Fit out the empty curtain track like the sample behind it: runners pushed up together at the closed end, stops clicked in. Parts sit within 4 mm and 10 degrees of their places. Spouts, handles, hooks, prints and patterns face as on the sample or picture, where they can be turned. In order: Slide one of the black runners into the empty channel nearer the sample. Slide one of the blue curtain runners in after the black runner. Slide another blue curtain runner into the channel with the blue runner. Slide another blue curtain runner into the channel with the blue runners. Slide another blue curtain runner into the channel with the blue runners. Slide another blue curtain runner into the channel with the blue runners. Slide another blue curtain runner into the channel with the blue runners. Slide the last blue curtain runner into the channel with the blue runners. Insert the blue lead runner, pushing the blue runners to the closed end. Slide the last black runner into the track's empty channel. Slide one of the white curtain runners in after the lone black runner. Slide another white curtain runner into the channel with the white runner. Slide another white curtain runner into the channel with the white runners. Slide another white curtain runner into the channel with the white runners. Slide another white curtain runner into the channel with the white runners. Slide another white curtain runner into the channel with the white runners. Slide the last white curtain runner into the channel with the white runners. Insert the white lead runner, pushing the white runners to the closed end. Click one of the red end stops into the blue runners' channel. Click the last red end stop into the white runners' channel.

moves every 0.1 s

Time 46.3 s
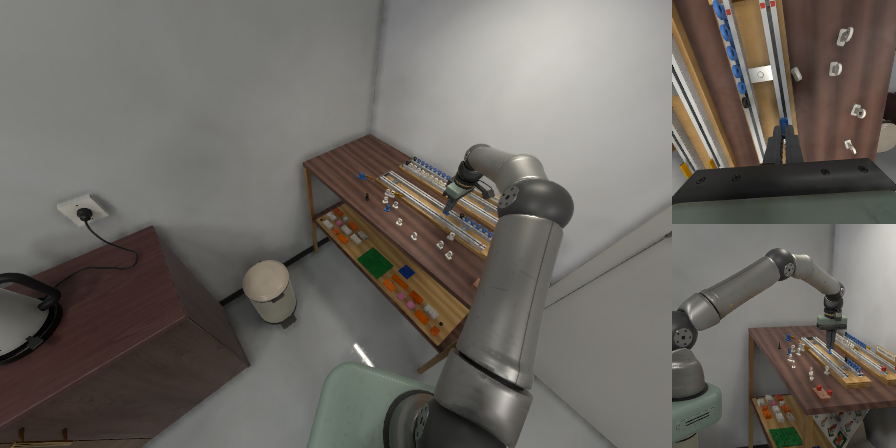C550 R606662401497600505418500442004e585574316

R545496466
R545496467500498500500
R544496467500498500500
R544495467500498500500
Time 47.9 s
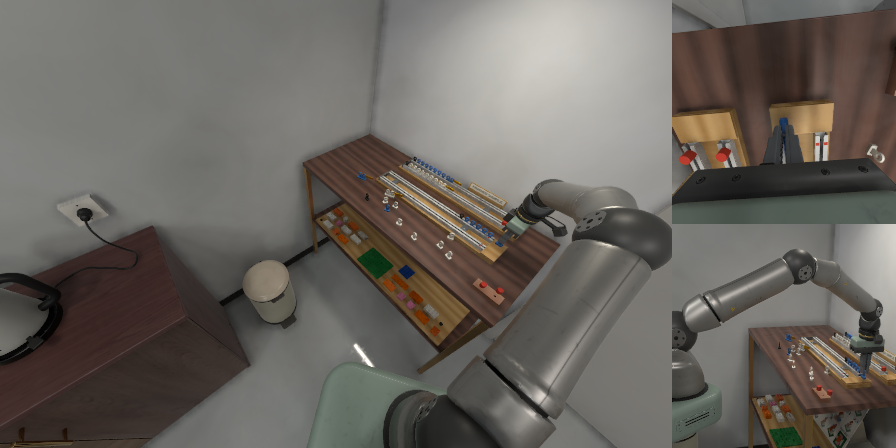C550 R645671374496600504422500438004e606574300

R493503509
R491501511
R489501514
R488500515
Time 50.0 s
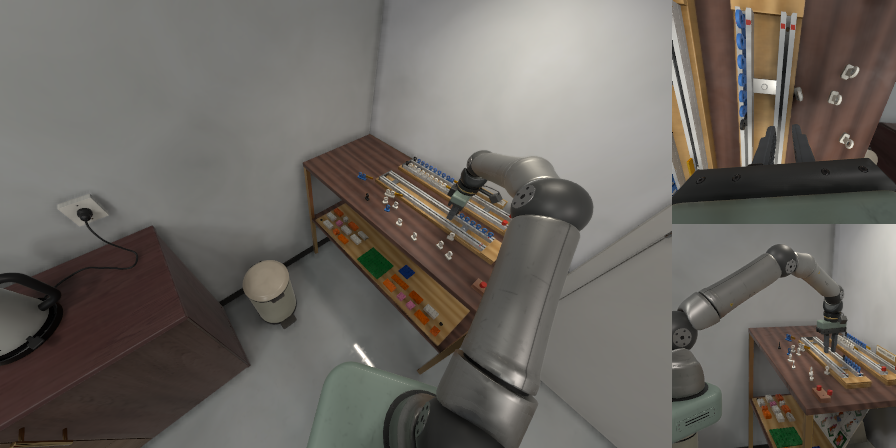C550 R603665398499600502435500424022e587572314

R452505523500494500500
R453504522500494500500
R453504522500494499500
R453505523500494499500
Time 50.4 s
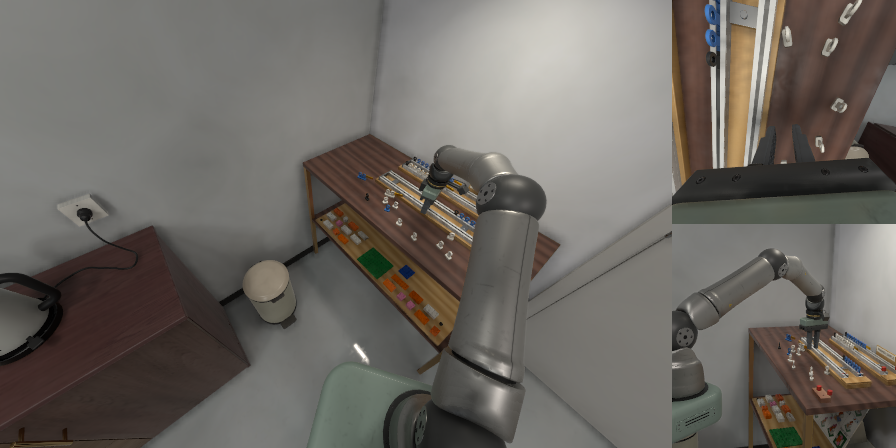C550 R582667408499600502443501418022e576576322

R453505523499494500500
R453504523499494500500
R453504523500494500500
R455505521500494499500
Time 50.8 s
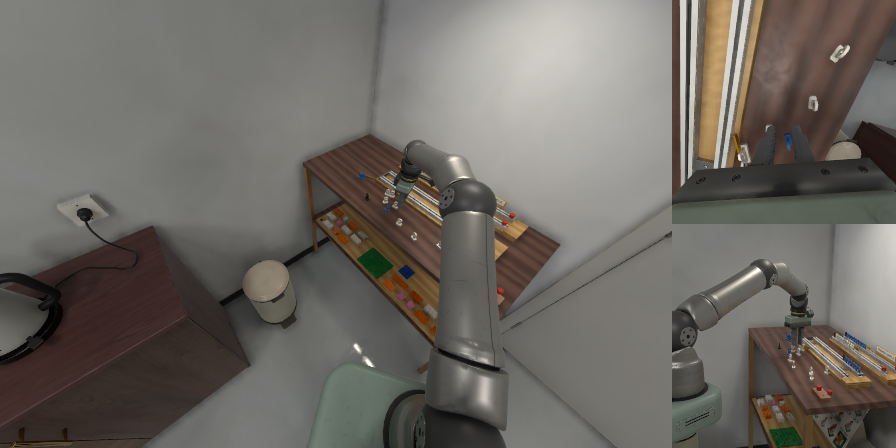C550 R561669418499600500451500413022e564585329

R465508516500495499500
R478509510500496500500
R491505505
hold
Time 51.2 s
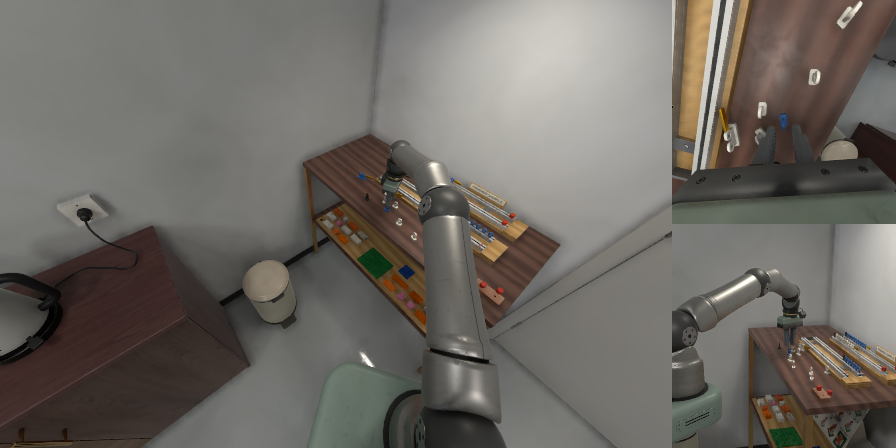C550 R552672421500600500455500411022e556593333

hold
R500500500
R500502500
R500513500
R501524500
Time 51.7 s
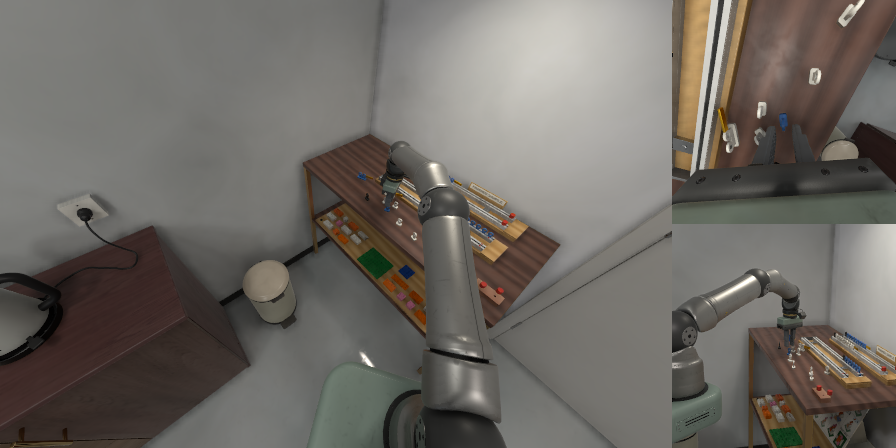C550 R552674421500600500455500411022e556594334

R500520500
R500508500
hold
hold
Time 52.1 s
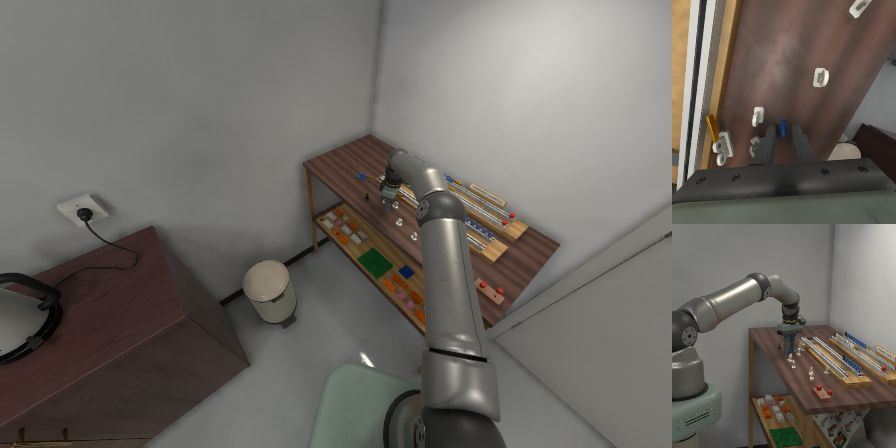C550 R552679421500600500455500411022e556597334

R500500500500501500478
hold
hold
hold
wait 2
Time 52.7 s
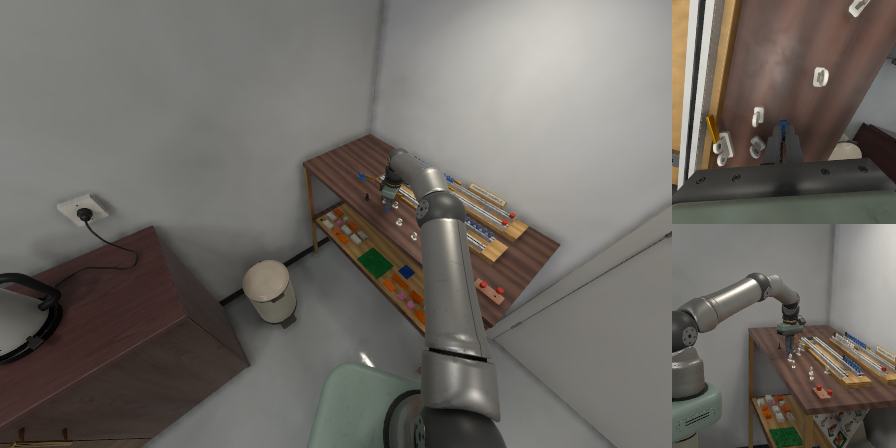C550 R552679421500600500454500411004e556597334

R505492497500501500500
R513484493500502500500
R528484485500504500500
R542490478499505500500
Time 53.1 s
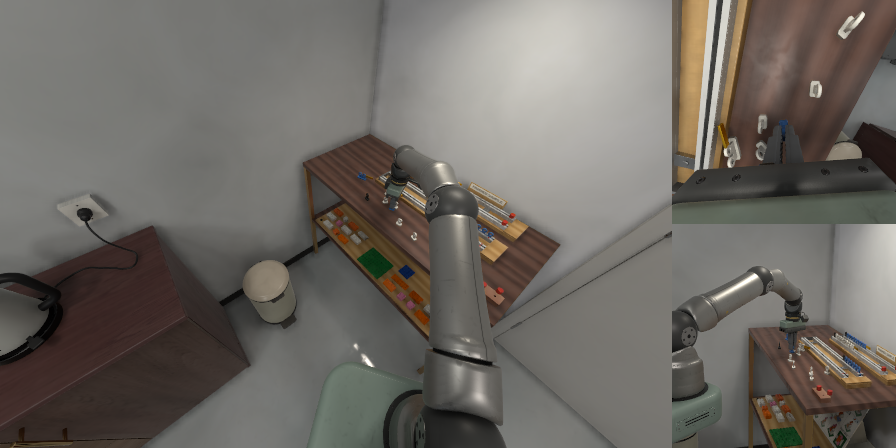C550 R559675418500600500451500413004e561589331

R549491474500506500500e534472482
R549491474500506500500
R549491474500506500500
R549492474500507500500
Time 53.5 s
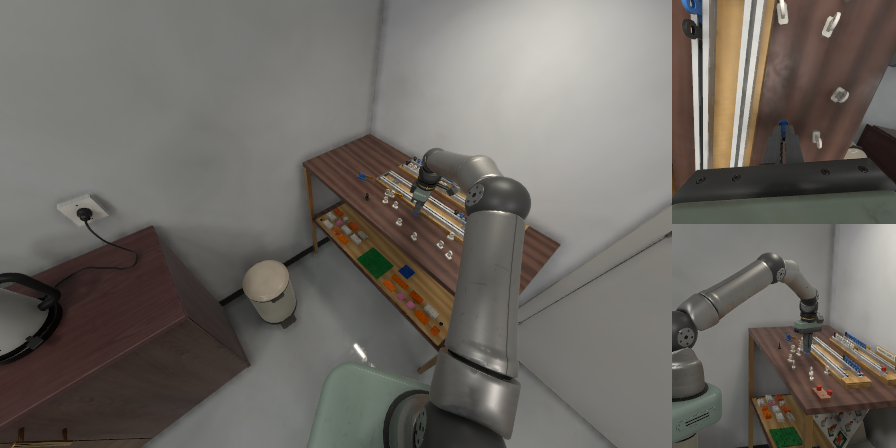C550 R581670407500600500443500418004e575578323

R549492473499507500500
R549492474499506500500
R549492475500506500500
R549492474500506500500
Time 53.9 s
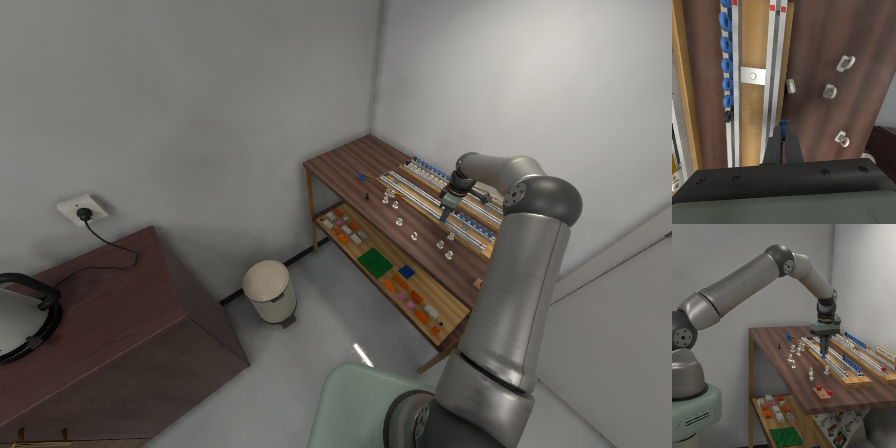C550 R603667396500600500435500424004e585571315

R549492474500506500500
R549492474500506500500
R549492474500507500500
R548492474500507500500
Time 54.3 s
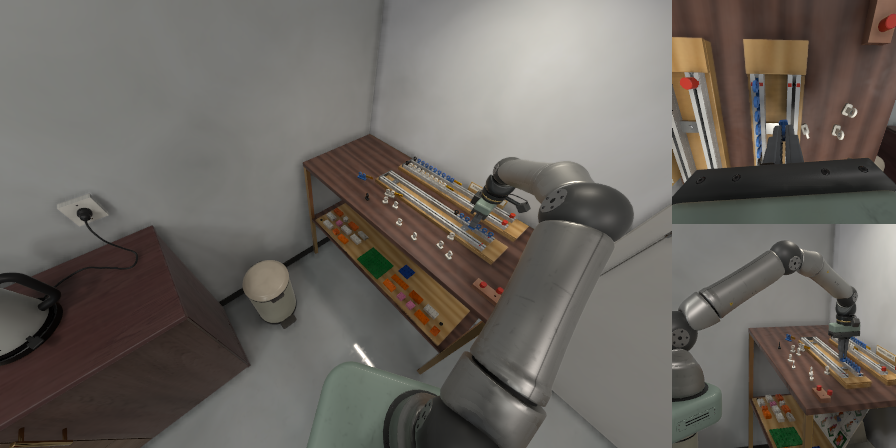C550 R624663384500600500428500430004e594568307

R548492474500506500500
R546495476499506500500
R534509483
R519522490500502499500
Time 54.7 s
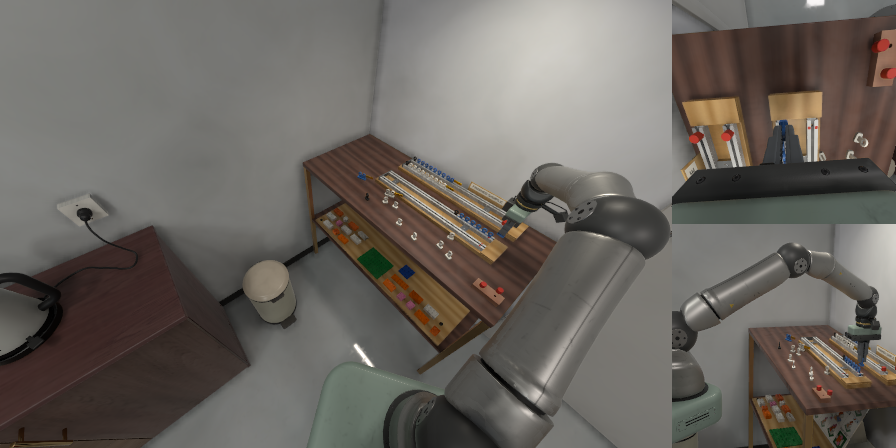C550 R643663374499600500423499436004e602571302

R508527496
R502523499
R500514500500500500500
hold
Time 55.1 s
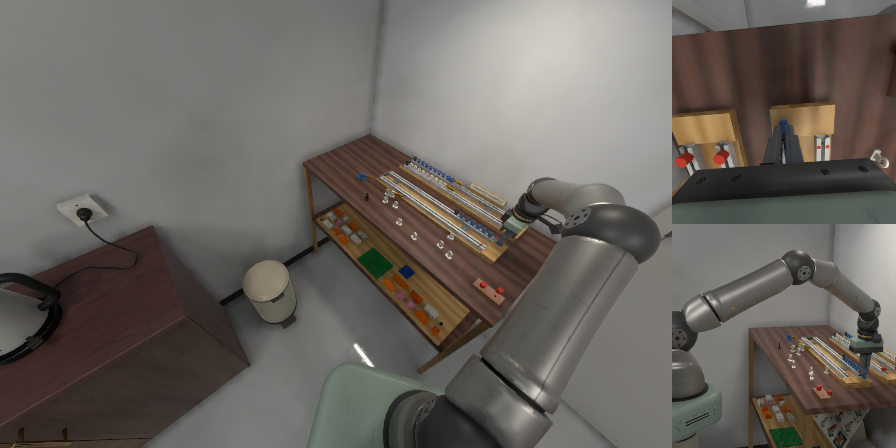C550 R646672373500600500422500437004e604575303

hold
hold
R498502502
R496504505
R493504509
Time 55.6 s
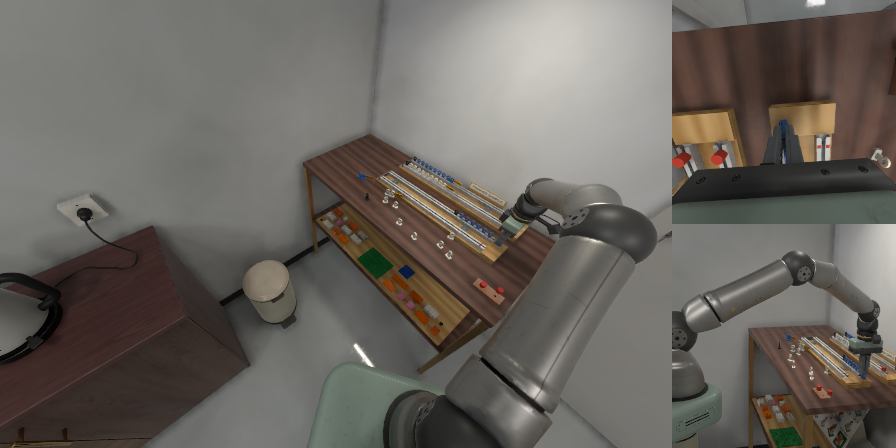C550 R645673374500600500422500437004e604575303

R491501512
R488501515
R488500515
R492500511
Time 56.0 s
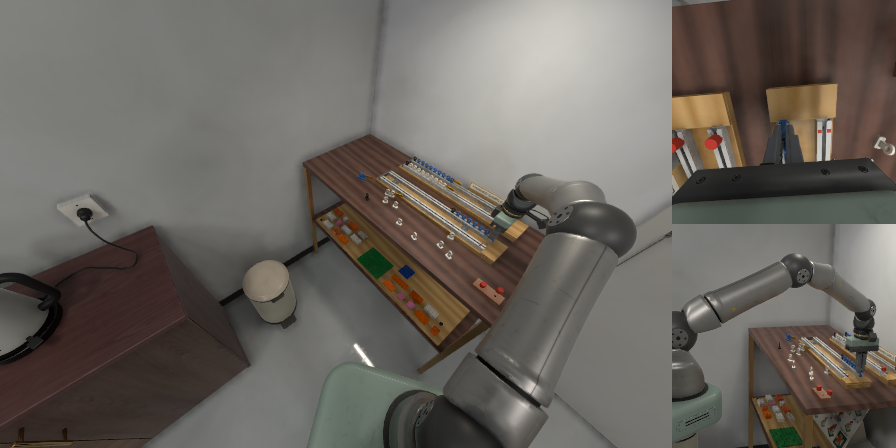C550 R640673380500600500422500437004e601577307

R497500504500500501518
R499500501
hold
hold
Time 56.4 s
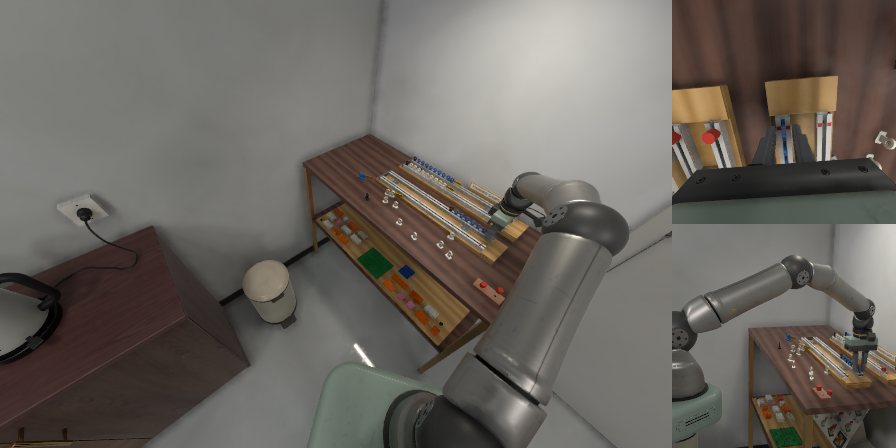C550 R639673381500600500422499437022e601578308

hold
hold
R500492500501503500500
R500484500502506500500
R498480502503511501500
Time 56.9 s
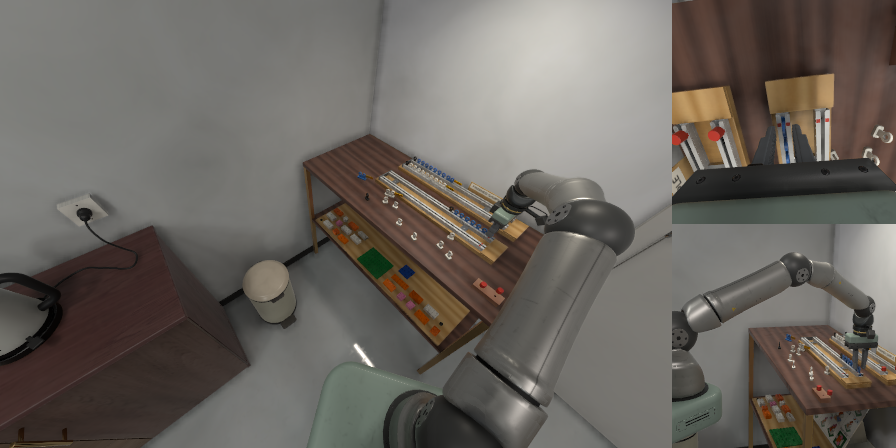C550 R639670381500600501419501441022e601576307

R495482505504515502500
R491487509504518503500
R487492512505518503508
R483498515505518503500
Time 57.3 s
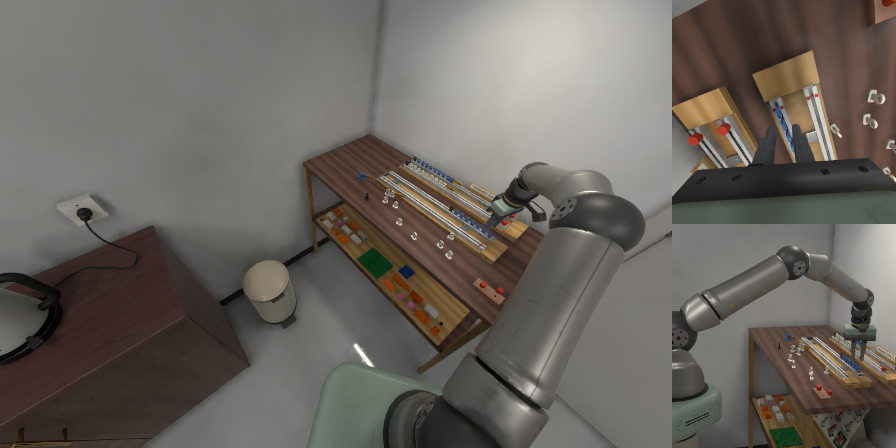C550 R635664385497600508407500463024e598571306

R481500516504518504500
R481501518504518504500
R481502518504518504500
R480502518504517505500
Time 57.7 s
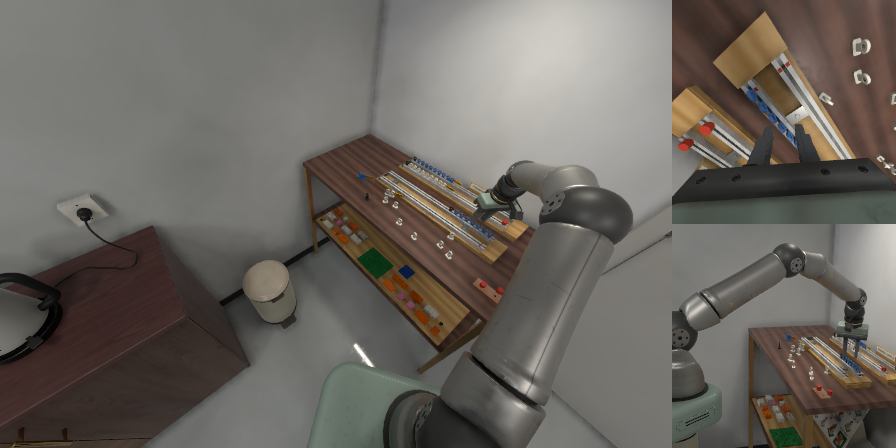C550 R627664392494599516401496491030e595570308

R480501518504517505500
R481501517504518505500
R481501517504518505500
R480502518504517506500
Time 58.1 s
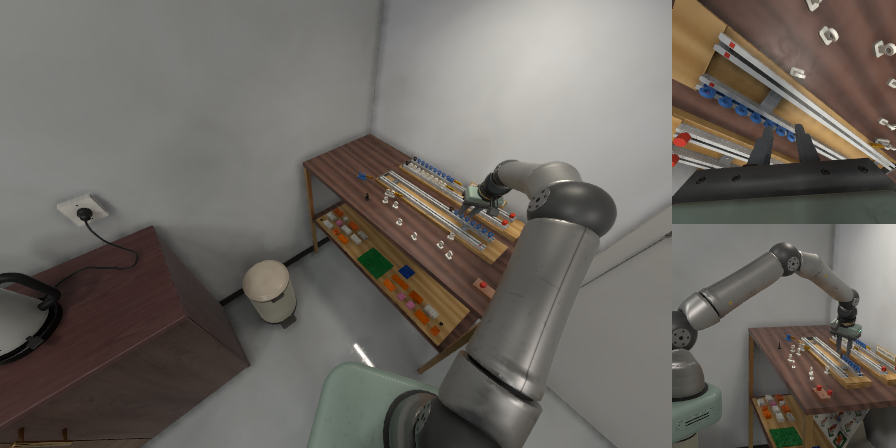C550 R618665400492597523402488517030e590570311

R480502518504517507500
R481501517503517507500
R481501517503517507500
R480501518503517507500
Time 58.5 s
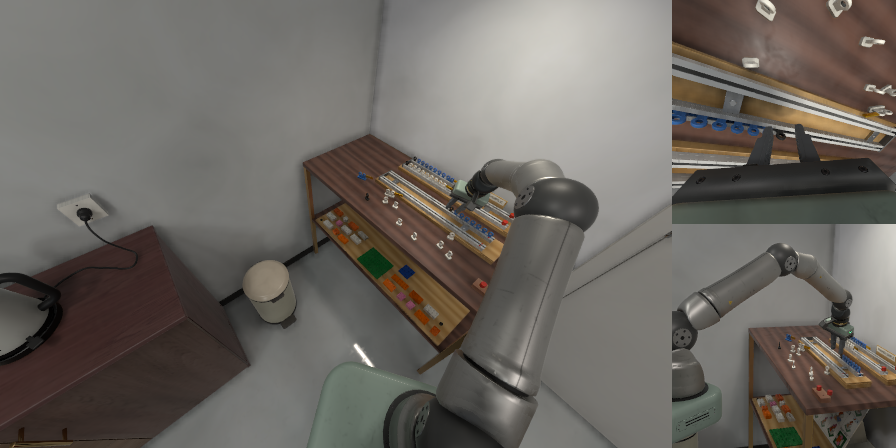C550 R609665408489595531412476541030e587571314

R480501518503517507500
R480501518503516508500
R481502517503516508500
R481501517503517509500
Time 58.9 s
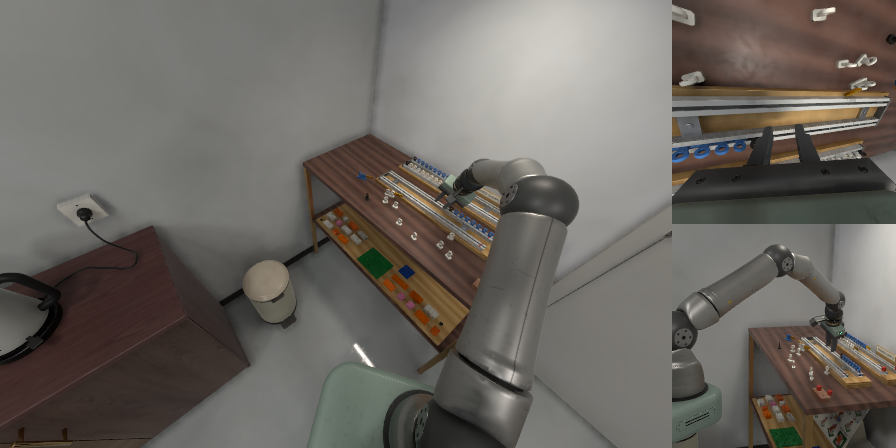C550 R600666416487592538429465561030e582572317

R480501517503517509500
R481501518503516509500
R481501518502516509500
R480501518502515510500
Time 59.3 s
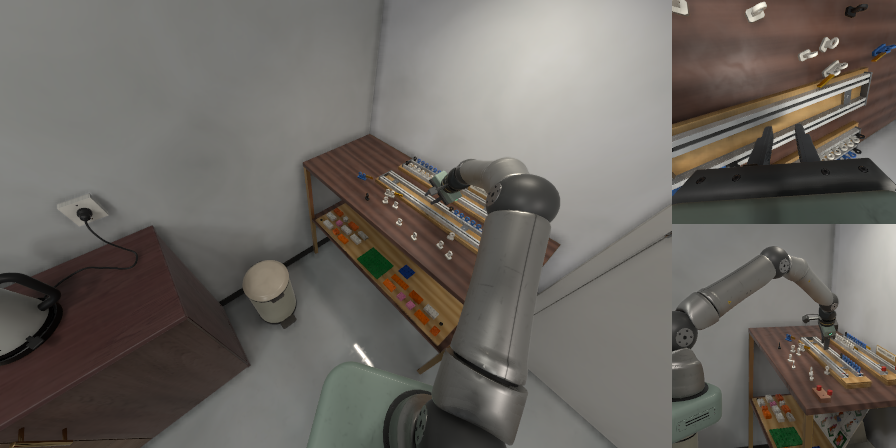C550 R591666423485588544452454575030e578574320

R480501518503515510500
R481501517502516511500
R481501517502515511500
R480501517502515511500
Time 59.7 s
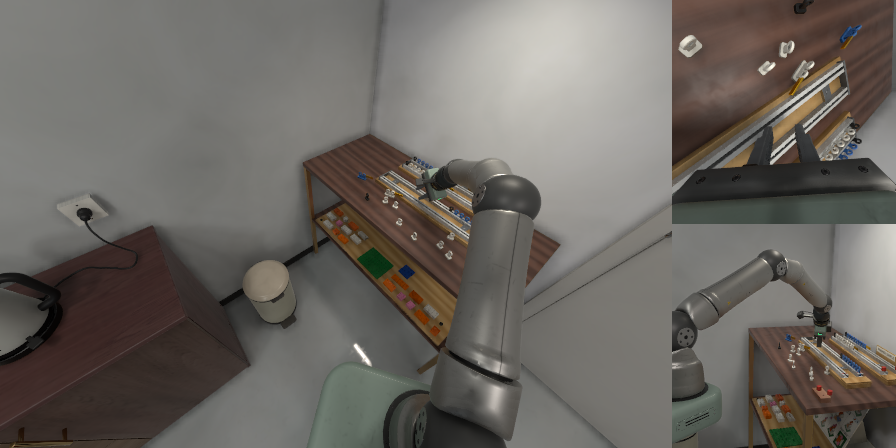C550 R583667431482584551479446582030e574577323

R480501517502515511500
R480501517502514511500
R481501518502514512500
R481500518502514512500
